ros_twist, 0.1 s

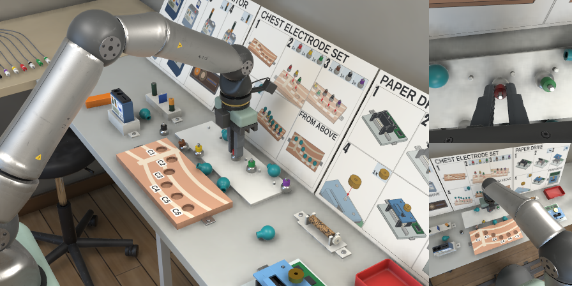R 620 90 875, 0 0 -100, 0 -100 0, 14. Camera -43 -967 1707, 42 73 -55, 86 -51 -2

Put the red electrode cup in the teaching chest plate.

twist: {linear: {x: -0.012, y: 0.010, z: 0.054}, angular: {x: 0.00, y: 0.00, z: 0.00}}
gripper: {position: 0.000}
